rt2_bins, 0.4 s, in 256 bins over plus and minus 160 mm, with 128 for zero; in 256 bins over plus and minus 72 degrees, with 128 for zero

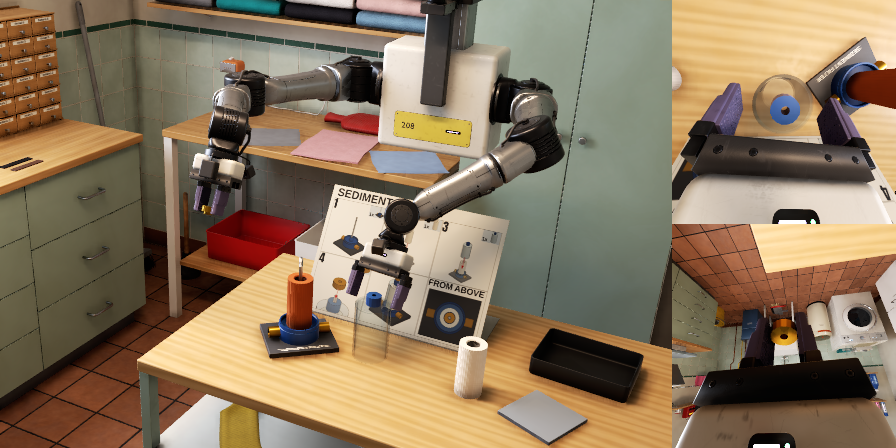R 752 -279 291, 42 -2 -91, 1 100 -2, 29. L 685 70 138, 50 -9 -86, -18 -98 0, 94. Base. Camera 2103 528 911, -86 -34 -38, -38 92 5

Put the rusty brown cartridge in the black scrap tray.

0 128 128 128 128 128 128 210 118 111 174 128 127 124 0 128 128 128
